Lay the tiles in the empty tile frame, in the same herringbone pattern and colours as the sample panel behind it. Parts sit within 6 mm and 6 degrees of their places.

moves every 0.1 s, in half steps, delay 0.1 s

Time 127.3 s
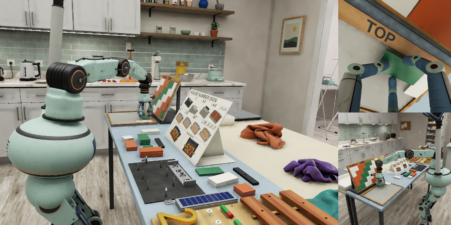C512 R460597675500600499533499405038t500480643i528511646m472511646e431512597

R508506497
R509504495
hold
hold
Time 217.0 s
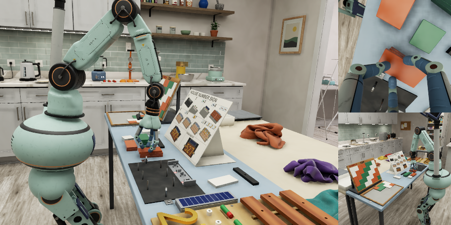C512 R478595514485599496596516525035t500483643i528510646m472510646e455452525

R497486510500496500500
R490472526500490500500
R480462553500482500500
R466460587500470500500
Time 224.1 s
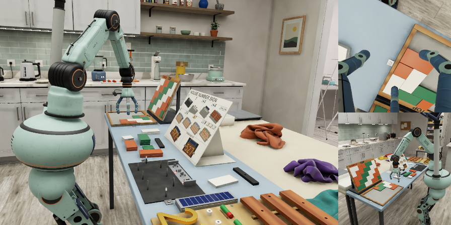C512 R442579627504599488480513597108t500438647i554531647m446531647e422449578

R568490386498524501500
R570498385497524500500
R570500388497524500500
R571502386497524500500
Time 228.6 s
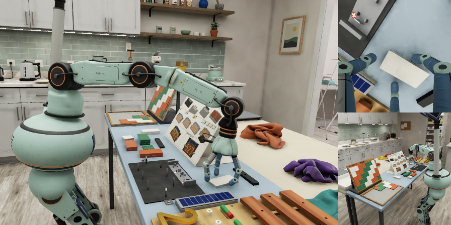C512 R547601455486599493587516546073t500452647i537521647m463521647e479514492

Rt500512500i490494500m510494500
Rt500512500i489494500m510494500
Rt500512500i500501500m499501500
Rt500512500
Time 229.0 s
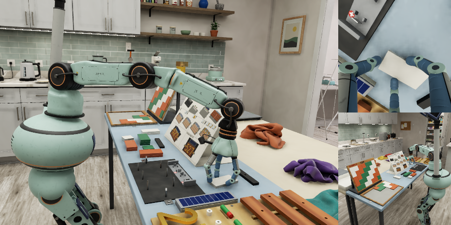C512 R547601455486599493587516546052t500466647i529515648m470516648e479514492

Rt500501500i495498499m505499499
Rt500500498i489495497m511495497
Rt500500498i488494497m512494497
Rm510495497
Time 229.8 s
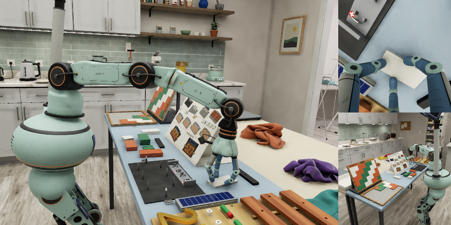C512 R547601455486599493587516546042t500474644i528512646m471512646e479514492

Rt500503499i486496495m515496495
Rt500503499i485495495m516496495
Rt500503499i484495494m517495494
Rt500503499i482495494m518495494
Ri481495493m518495493
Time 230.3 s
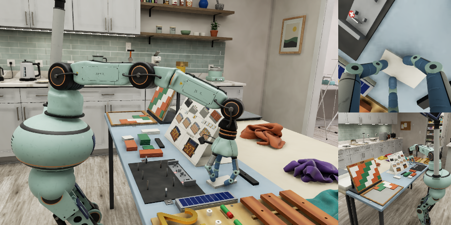C512 R547601455486599493587516546039t500478643i528510646m472511646e479514492

R500496500m518495494
R500490500
R493470508
R482444519
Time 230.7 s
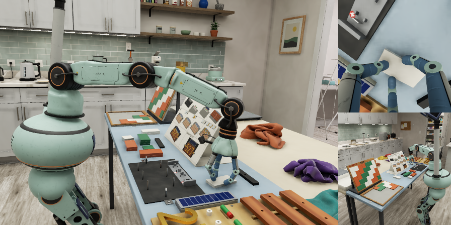C512 R547599455486599493587516546037t500479643i528509646m471509646e479510493

R462424539
R439418565500502500500
R423422583
R417436592500502500500
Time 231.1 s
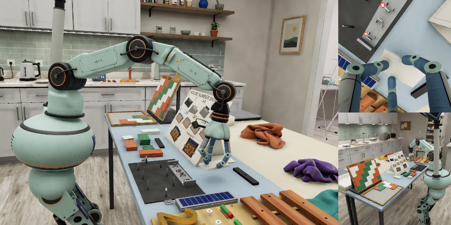C512 R537583465487599492588515546037t500479643i528508646m471509646e472478502

R418454599501504502500
R420478603
R423494603501502502500
R427498605501502502500
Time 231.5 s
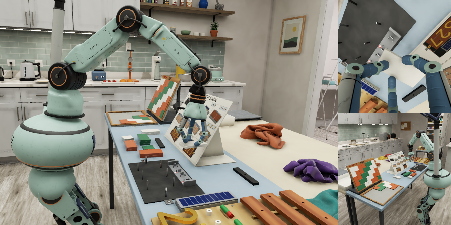C512 R519575487487599492588515544037t500479643i528508646m472509646e460457514

R428500609501504502500
R429500608
R431500610501502502500
R435500612503502500500
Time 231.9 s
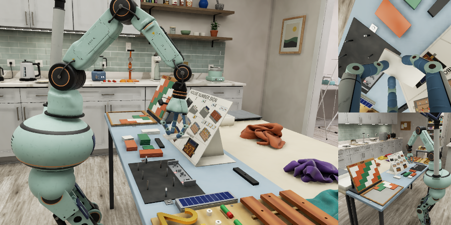C512 R503575511487599492589515542037t500479643i528508646m472509646e451448526

R437502612503502500500
R440500615501504502500
R442500614
R443500615503502500500
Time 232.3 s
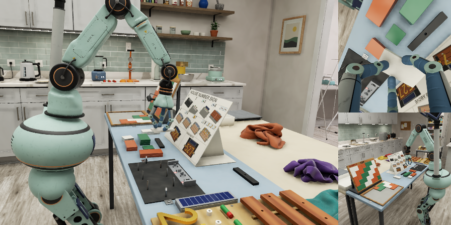C512 R489575535487599493590515540037t500479643i528508646m472509646e443443537

R442500618503502500500
R446500616
R445500619501504502500
R446500620
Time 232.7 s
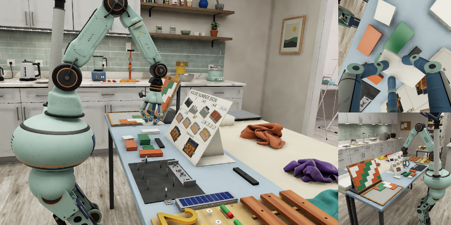C512 R476575561487599493591515539037t500479643i528508646m472509646e437441547

R448500619503502500500
R450500618504502502500
R448500622
R449500620501504502500
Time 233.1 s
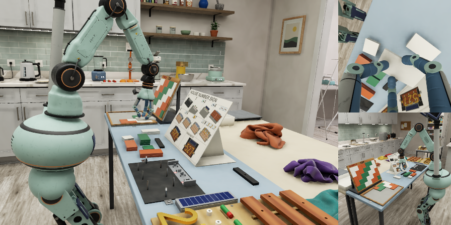C512 R465575586487599493592515537037t500479643i528508646m472509646e433443558

R449498620
R448498622503502500500
R448500619503502500500
R446500620503504500500
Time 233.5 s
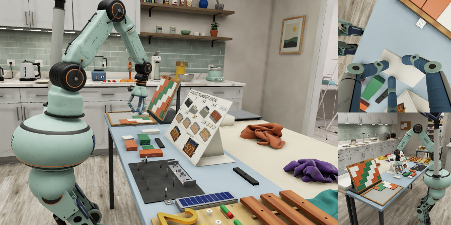C512 R453575612487599494592514536037t500479643i528508646m472509646e429447571

R446504620
R444512620501502502500
R444528620501502502500
R444548620503502500500
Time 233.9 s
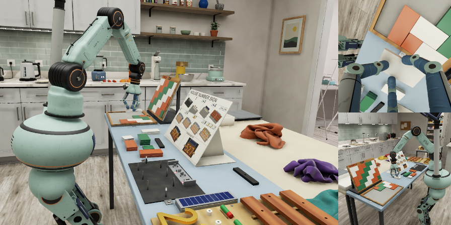C512 R441577638487599494593514534037t500479643i528508646m472509646e425456585

R444562614503502500500
R447566605
R457554584503502500500
R472536552
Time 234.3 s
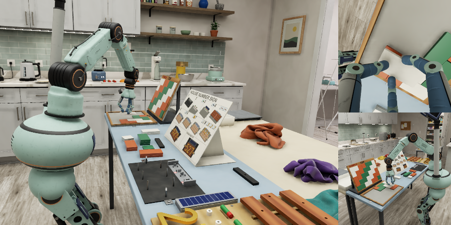C512 R430588659487599494593514533037t500479643i528508646m472509646e421469598

R488516524
R497506510
hold
hold
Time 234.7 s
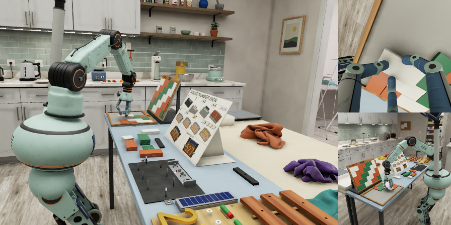C512 R426593666487599495594514532037t500479643i528508646m472509646e419475603

hold
hold
hold
R500496500
hold
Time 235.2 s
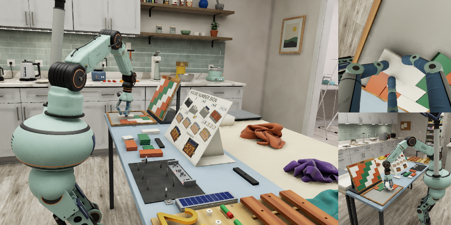C512 R427593666487599495594514532037t500479643i528508646m472509646e419475603

hold
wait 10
R501506502500504500500
R501512502
R501514502498504501500
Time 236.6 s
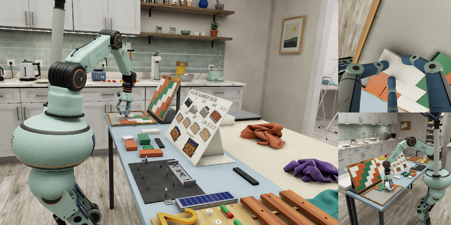C512 R427594666487599496594514531037t500479643i528508646m472509646e420476604

R500512500
R502510499
R502508499
R503506498
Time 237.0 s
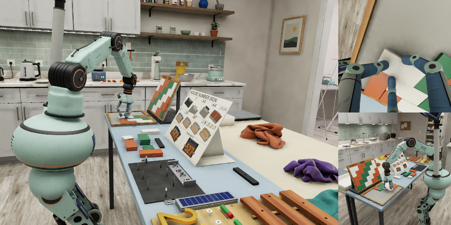C512 R427597666486599495594515529037t500479643i528508646m472509646e420478604

R505502496
hold
hold
hold
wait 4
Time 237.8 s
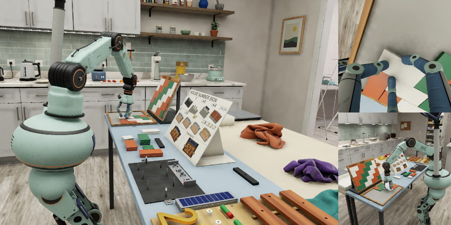C512 R427597666486599495594515529037t500479643i528508646m472509646e420478604

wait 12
R499500498t500499500i484497494m517497494
R496498498t500493502i492502498m509502498
R496494498t500485503i502508500m498508500
R500488497t500483503i507511500m494510500
R508470484i508509500m492509500
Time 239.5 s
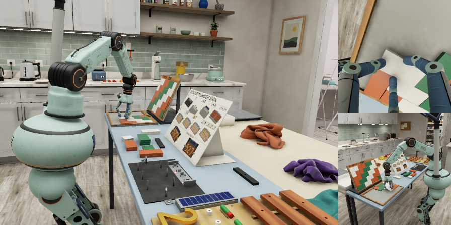C512 R427596665486599495594515529051t500466646i529515646m471515646e420477604

R515456463i506506501m494505501
R526448432m498502500
R538450405i500501500
R544466390499500498500
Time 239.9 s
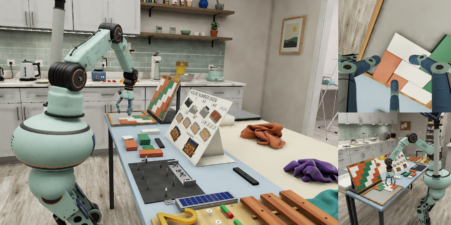C512 R432586652486599496594514529064t500460646i535520647m465520646e423463593

R546484386
R547494385
R546498386498502501500
R546500383
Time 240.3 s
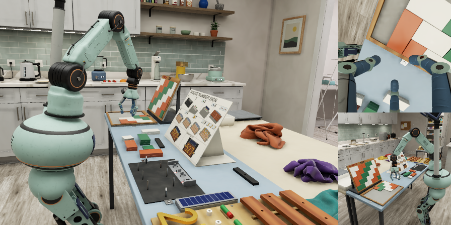C512 R442583627486599496595514529064t500460646i535520646m466520646e428452580

R547502385
R546502386499500498500
R544502387
R546500383
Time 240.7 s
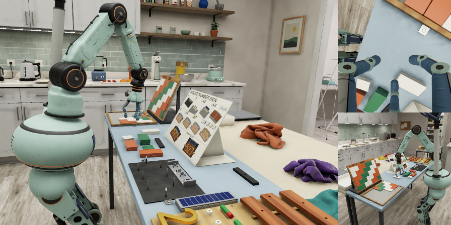C512 R452583601486599496595514529064t500460646i535520646m466520646e433447567

R549500384497502500500
R549500384
R546502386
R546502386
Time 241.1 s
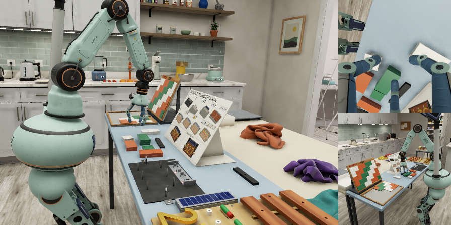C512 R462583576486599496595515528064t500460646i535520646m466520646e437444554

R549500384
R549500384
R546502386
R547504385497502500500
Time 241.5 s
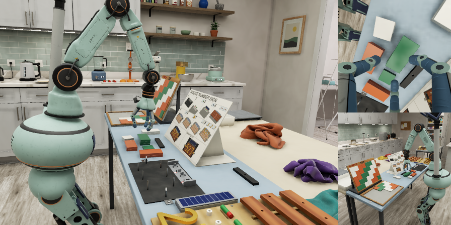C512 R472583551485599497595515528064t500460646i535520646m466520646e442443542

R549506384
R545506394
R539504407
R528502435
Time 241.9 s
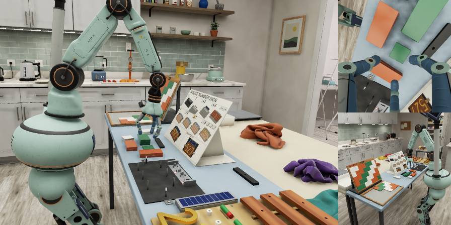C512 R481584527485599497595515527064t500460646i535520646m466520646e448445531

R515502468
R506502488
R502502496
hold
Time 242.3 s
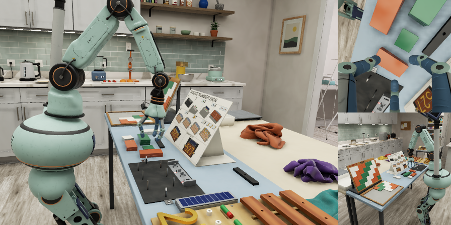C512 R483585523485599496595515527064t500460646i535520646m466520646e449446529

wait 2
B500503500
B499508500
B498514500
B497520500
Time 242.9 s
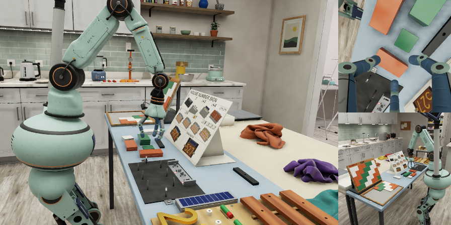C512 R482585525485599496595515527064t500460646i535520646m466520646e447446532

B497525500
B497529500
B497531500
B496534500
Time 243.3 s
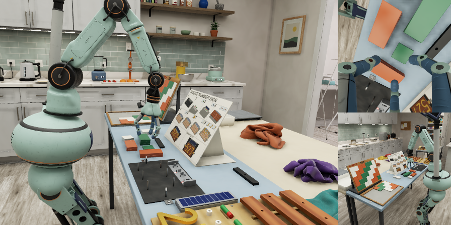C512 R476585535485599496595515527064t500460646i535520646m466520646e441446543

B495535500
B495535500
B496534500
B497533501
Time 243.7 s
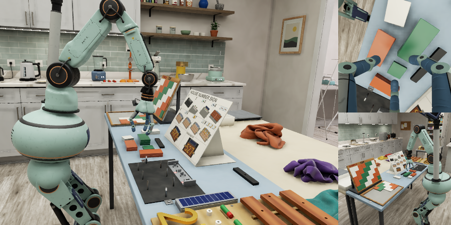C512 R468584548486599496595515527064t500460646i535520646m466520646e433446556

B497529501
B497526500
B497522500
B498517500
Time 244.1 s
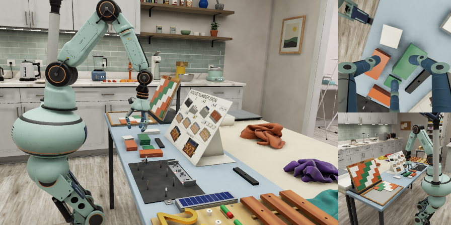C512 R461585559486599496595515527064t500460646i535520646m466520646e427446566

B499511500
hold
hold
hold
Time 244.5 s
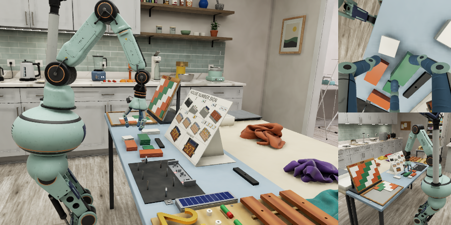C512 R459584563486599496595515527064t500460646i535520646m466520646e425446569

hold
hold
hold
hold
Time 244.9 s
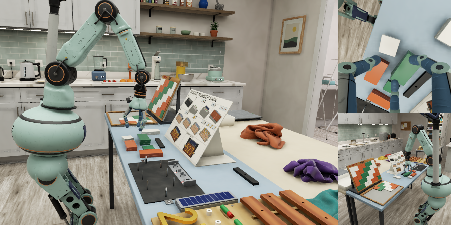C512 R459585562486599496595515527064t500460646i535520646m466520646e425446569

R504504492
R508508478
R519510450
R531508423
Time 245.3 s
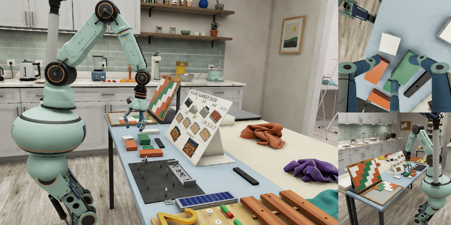C512 R460586559485599496595515527064t500460646i535520646m466520646e427448566

R539504404500502500500
R542502394
R541500392
R542500394
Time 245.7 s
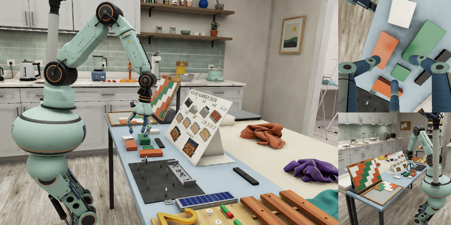C512 R469587537485599497595515526064t500460646i535520646m466520646e432453554

R540508401497500500500
R534518413
R523520442
R512518470
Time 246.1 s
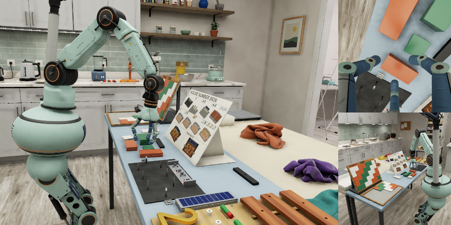C512 R477589517485599496595516526064t500460646i535520646m466520646e437460544

R504510489
R500504497
R500502500500502500500
hold
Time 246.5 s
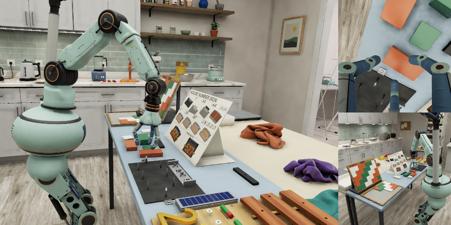C512 R478591514485599496595515526064t500460646i535520646m466520646e438462543

hold
R498506501500502500500
R497512502500504500500
R497520502
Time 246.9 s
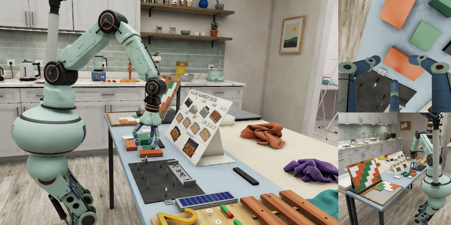C512 R478592514485599496596516524064t500460646i535520646m466520646e438462542

R498524501
R500522500
R500518500
R500510500
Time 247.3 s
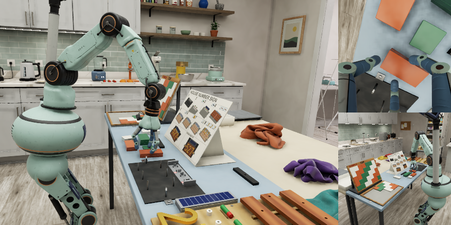C512 R477597515485599497596516523064t500460646i535520646m466520646e440465542

hold
R500500500
hold
R500500500498502501500t500505500i495497500m505497500
Rt500511500i490494500m510494500
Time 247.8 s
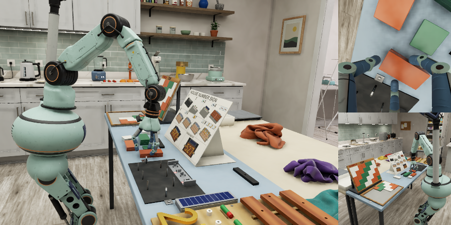C512 R477598515484599496596516523062t500461646i534520646m466519646e440466542

R503502500t500511500i490494500m510494500
Rt500511500
Rt500499500i497499499m503500499
Rt500501499i492497497m507497497
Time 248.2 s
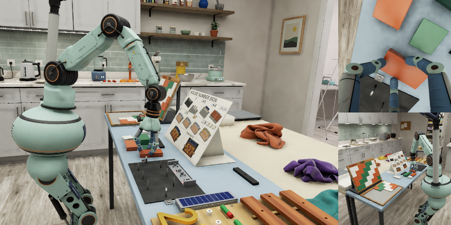C512 R478598515484599496596516522046t500473646i529515647m471515647e441466542

hold
hold
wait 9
R500496500
R500488503
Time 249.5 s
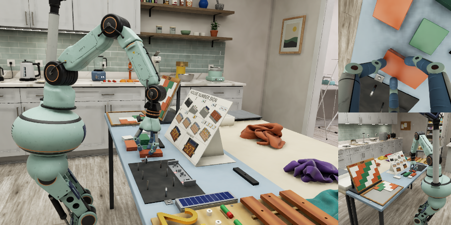C512 R478598515484599496596516522044t500473645i528514646m472514646e440466542

R496468518i493498498m507498498
R492450539t500501499i491497498m509498498
R485444575t500502499i490497497m510497497
R479446603502500499500t500503499i489496497m511497497
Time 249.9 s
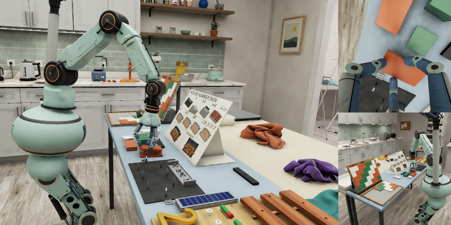C512 R476590521485599496596516522043t500474645i528513646m472513646e436458548

R476460620502498499500t500503499i488496496m512496496
R476480625t500503499i487496496m513496496
R476492625501498502500t500503499i486496495m514496495
R476498625t500503499i485496495m516495495
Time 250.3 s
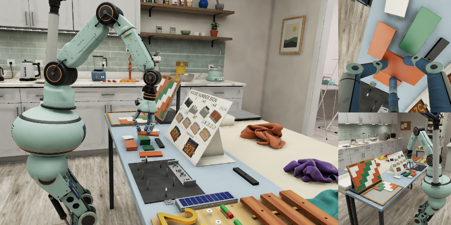C512 R471583547485599495596515524040t500477644i528511646m472512646e429450563

R475500628503498500500i484496494
R476500625
R474500626
R475500628502498499500
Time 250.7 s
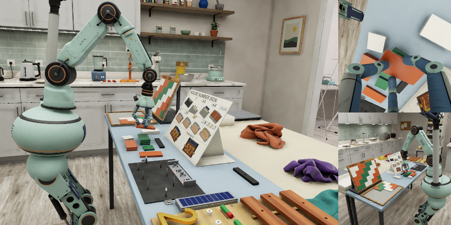C512 R467583571485599495596515525038t500480643i528511646m472510646e427448573

R476500625
R475500628503498500500
R477500627
R477500627503498500500
